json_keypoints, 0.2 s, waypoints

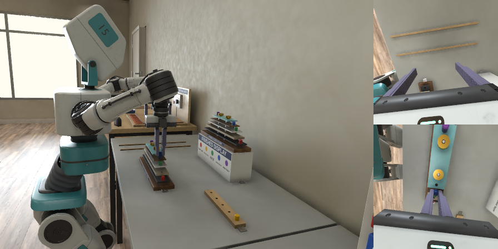R 341 -164 133, 0 0 -100, 100 -9 0, 15. L 469 269 179, 0 0 -100, 100 -9 0, 128. Base. Camera -3 -1174 477, 41 89 -20, 91 -41 4
{"right": {"points": [340.8, -163.2, 253.2, 323.5, -162.1, 133.2, 358.0, -165.3, 133.2]}, "left": {"points": [468.8, 268.7, 298.9, 543.0, 261.9, 179.2, 395.6, 275.4, 178.6]}, "base": [0.0, 0.0, 0.000]}

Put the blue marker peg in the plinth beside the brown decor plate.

{"right": {"points": [340.9, -163.1, 239.8, 314.0, -160.9, 119.8, 367.4, -166.0, 119.7]}, "left": {"points": [468.7, 269.1, 298.5, 543.5, 261.7, 179.2, 396.1, 275.4, 177.8]}, "base": [0.1, 0.0, 0.000]}
